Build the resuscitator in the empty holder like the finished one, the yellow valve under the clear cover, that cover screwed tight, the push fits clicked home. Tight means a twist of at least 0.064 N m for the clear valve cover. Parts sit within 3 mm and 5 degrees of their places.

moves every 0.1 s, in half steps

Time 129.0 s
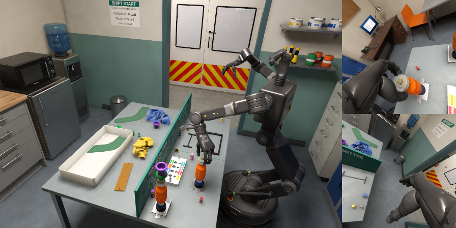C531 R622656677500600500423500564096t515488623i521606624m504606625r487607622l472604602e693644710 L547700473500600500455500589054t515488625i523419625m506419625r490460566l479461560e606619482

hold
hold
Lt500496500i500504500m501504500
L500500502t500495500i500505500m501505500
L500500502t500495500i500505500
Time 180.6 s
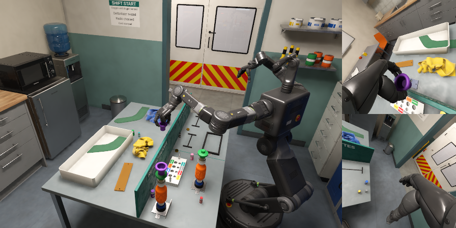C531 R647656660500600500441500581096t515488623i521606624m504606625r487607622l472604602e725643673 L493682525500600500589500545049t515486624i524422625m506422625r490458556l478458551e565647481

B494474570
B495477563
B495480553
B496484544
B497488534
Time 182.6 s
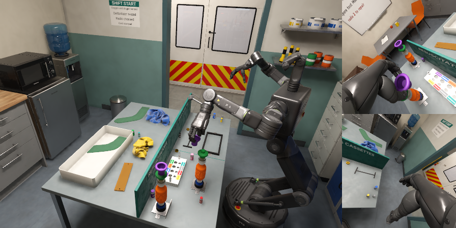C531 R635656655500600500424500565096t515488623i521606624m504606625r487607622l472604602e706643687 L537668477499600500549500587049t515486624i524422625m506422625r490458556l478458551e613634455

L573482465500464498500e562418498
L558498472500472498500e550440501
L534516482500482498500e530468501
L514526495e510494499
L502520502
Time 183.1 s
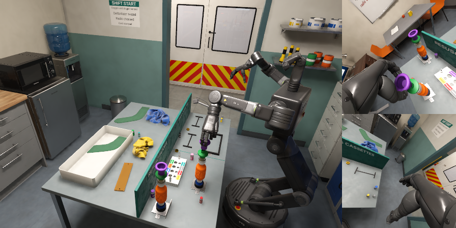C531 R635656655500600500424500565096t515488623i521606624m504606625r487607622l472604602e706643687 L547671472500600500533500594049t516486624i523422625m505422625r490457556l478458551e623622455

hold
hold
Lt500485498
hold
L500500502
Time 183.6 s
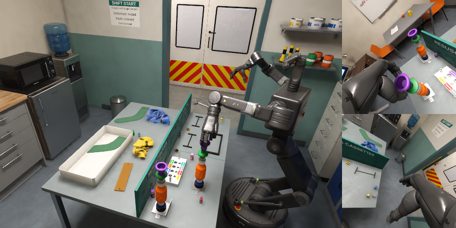C531 R635656655500600500424500565096t515488623i521606624m504606625r487607622l472604602e706643687 L547671472500600500533500594049t516486624i523422625m505422625r490457556l478458551e623622455

L500506502
L500510504
L502510504
L502508502
L500506502t499485498m501508498
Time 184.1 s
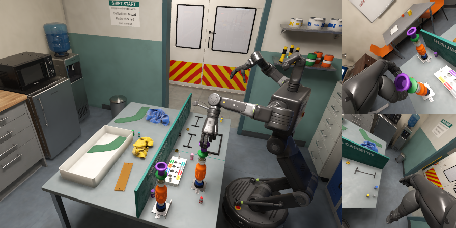C531 R635656655500600500424500565096t515488623i521606624m504606625r487607622l472604602e706643687 L547674472500600500533500594049t515486624i523422625m505422625r490457556l478458551e623623454

L500508502
L500508502
L502508502
L502508504
L502508504
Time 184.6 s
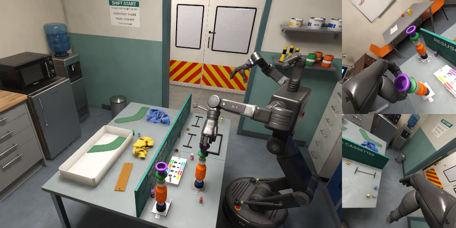C531 R635656655500600500424500565096t515488623i521606624m504606625r487607622l472604602e706643687 L547676473500600500533500594049t514486624i524422625m506422625r490457556l478458551e622623454

L500508502
L500506502
L500504502
L500498502
hold
hold
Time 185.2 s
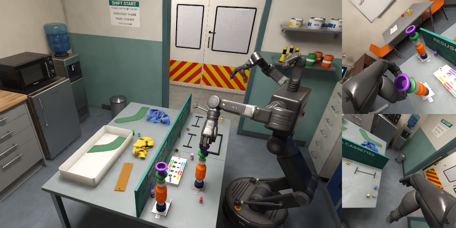C531 R635656655500600500424500565096t515488623i521606624m504606625r487607622l472604602e706643687 L547677473500600500533500594049t514486624i524422625m506422625r490457556l478458551e622624454

Lt502484498
hold
hold
L502500502t501480497i500509499m499510497l500500501
L502504502t503466492i499516498m499517495r500500501
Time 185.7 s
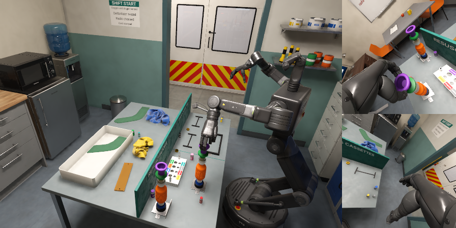C531 R635656655500600500424500565096t515488623i521606624m504606625r487607622l472604602e706643687 L547677473500600500533500594048t515486624i524422625m506423625r490457556l478458551e622623454

L500510502t504455484i498522495m499522492
L500516502t504455484
L500524502t505454484i498523495m500523492r500500499
L500532502
L500540502500500498500i497524494m500523493l501500499
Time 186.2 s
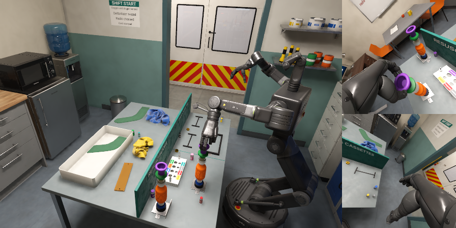C531 R636656655500600500424500565096t515488623i521606624m504606625r487607622l472604602e706643687 L547677473498600500533501594047t515484624i525423625m507423624r490457556l478458551e622624454

L498544502
L498544502
L498544500
hold
hold
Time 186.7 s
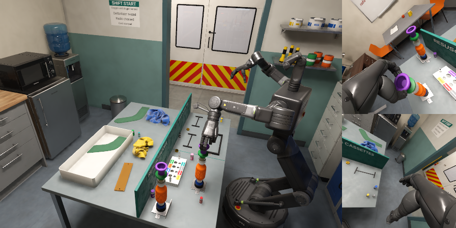C531 R636656656500600500424500565096t515488623i521606624m504606625r487607622l472604602e706643687 L547677473497600500533501594047t515485624i524423625m507423624r490457556l478458551e623624454

hold
L498522502t502475495i499512498m499512497
L498502502t500499500i500500501m500501500
L498498502t500501500i500499500m500499500
L498494502t500502500i500498500m500498500
L502486502t500501500i500498500m500498500
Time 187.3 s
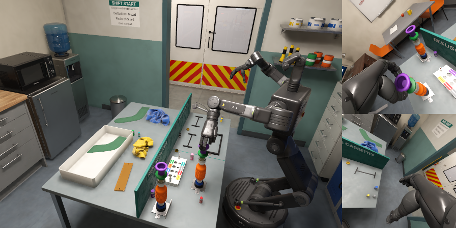C531 R634656655500600500424500565096t515488623i521606624m504606625r487607622l472604602e706643687 L547677472500600500533500594051t515487624i525421625m507421625r490457556l478458551e622624454

L504472504t500502500i500497500m500498500
L504450504t500508500i500492500m500492500r500500503l500500502
L502432502t500508500i499492500m500491501r500501504l500501503e507470511
L500416502t500506500i499495500m500494501r500502507l501502506e512450521
L500410502t500501500m500498500l500501503e519432532
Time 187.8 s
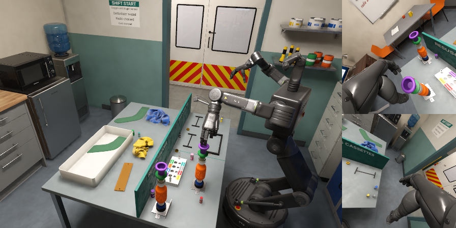C531 R635655655500600500424500565096t515488623i521606624m504606625r487607622l472604602e706643687 L547665472500600500533500594067t515495624i524412626m507412626r490458560l478460554e624618456

L500422504r500500504e515444529
L500444504r500500502l500500502e508468517
L500470502r500500502e503488506
hold
Lr500500502l500500502
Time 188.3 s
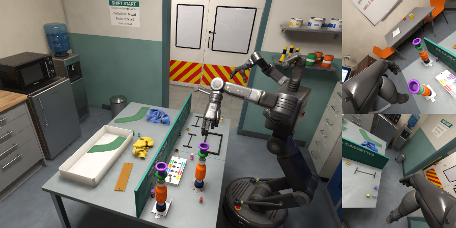C531 R635656655500600500424500565096t515488623i521606624m504606625r487607622l472604602e706643687 L547653473500600500533500594067t515494624i524412626m507413625r490459565l478460557e626610460

Lr500501501
hold
L502496504
Ll501501501
hold
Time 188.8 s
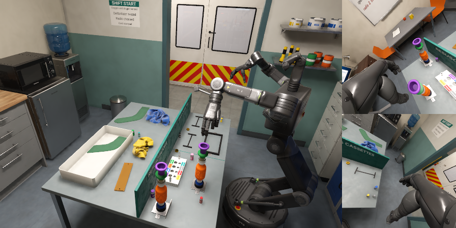C531 R635656655500600500424500565096t515488623i521606624m504606625r487607622l472604602e706643687 L547653473500600500533500594067t515494624i524412626m507413625r490460566l478460559e626610460

hold
hold
hold
hold
hold
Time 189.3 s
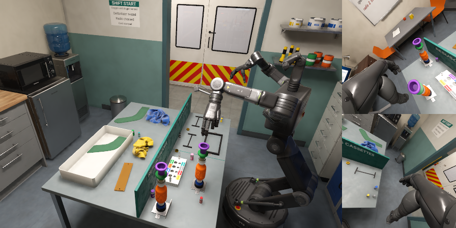C531 R635656655500600500424500565096t515488623i521606624m504606625r487607622l472604602e706643687 L547653473500600500533500594067t515494624i524412626m507413625r490460566l479461560e626610460

hold
